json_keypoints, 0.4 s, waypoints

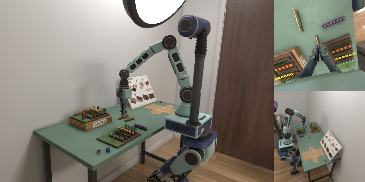R 369 261 102, 0 -1 -100, -100 10 0, 3. Base. Camera -480 1224 554, 60 -77 -22, -79 -62 3
{"arm": {"points": [369.3, 261.9, 222.1, 380.6, 259.9, 102.1, 358.2, 262.0, 102.0]}, "base": [0.0, 0.0, 0.000]}

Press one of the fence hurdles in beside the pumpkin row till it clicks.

{"arm": {"points": [354.4, 335.1, 198.4, 365.3, 335.2, 78.5, 345.3, 335.0, 78.3]}, "base": [-0.1, 0.2, 0.000]}
